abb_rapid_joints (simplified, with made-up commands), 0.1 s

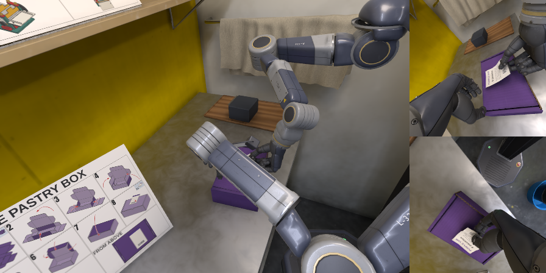R joints 18 83 -110 114 52 -85 -64, 419 -80 104, 86 -20 -47, -46 11 -88, 0, tips 16 40 124, 23 52 125, 7 50 122, -10 43 56, -22 42 51. L joints 20 63 -64 73 80 -76 -42, 519 -8 137, 0 0 -100, -9 100 0, 31, tips 15 -24 124, 21 -70 126, 4 -70 126, -12 -70 122, -27 -73 109. Torso joints 637. Base. Camera 459 470 640, 15 -78 -61, -99 -9 -12
T_ROB_R: MoveAbsJ [17.9,83.2,-110.3,113.6,52.2,-84.9,-63.6], v10, fine, tool0;
T_ROB_R: g_MoveTo 0.0;
T_ROB_R: Set_thumb [16.0,40.1,123.6];
T_ROB_R: Set_index [23.2,52.3,125.0];
T_ROB_R: Set_middle [6.5,49.6,121.9];
T_ROB_R: Set_ring [-9.8,43.0,55.8];
T_ROB_R: Set_little [-21.9,41.9,51.1];
T_ROB_L: MoveAbsJ [19.6,62.5,-63.9,73.4,79.8,-76.0,-41.8], v10, fine, tool0;
T_ROB_L: g_MoveTo 31.1;
T_ROB_L: Set_thumb [15.1,-23.9,123.8];
T_ROB_L: Set_index [20.8,-70.1,125.5];
T_ROB_L: Set_middle [4.2,-70.0,125.7];
T_ROB_L: Set_ring [-12.4,-70.1,122.0];
T_ROB_L: Set_little [-27.2,-72.9,109.3];
Set_torso [636.8];
Set_base [0.0,0.0,0.0];

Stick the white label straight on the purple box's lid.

T_ROB_R: MoveAbsJ [17.9,83.1,-110.4,113.5,52.2,-84.8,-63.5], v10, fine, tool0;
T_ROB_R: g_MoveTo 0.4;
T_ROB_R: Set_thumb [16.8,52.1,119.3];
T_ROB_R: Set_index [22.3,46.5,123.7];
T_ROB_R: Set_middle [5.3,42.5,117.8];
T_ROB_R: Set_ring [-10.0,42.3,56.1];
T_ROB_R: Set_little [-21.5,42.0,51.3];
T_ROB_L: MoveAbsJ [14.1,62.8,-65.8,71.6,79.4,-72.6,-39.9], v300, fine, tool0;
T_ROB_L: g_MoveTo 31.4;
T_ROB_L: Set_thumb [15.4,-22.8,123.8];
T_ROB_L: Set_index [20.7,-70.0,124.9];
T_ROB_L: Set_little [-27.2,-72.8,109.3];
Set_base [0.0,0.1,0.0];
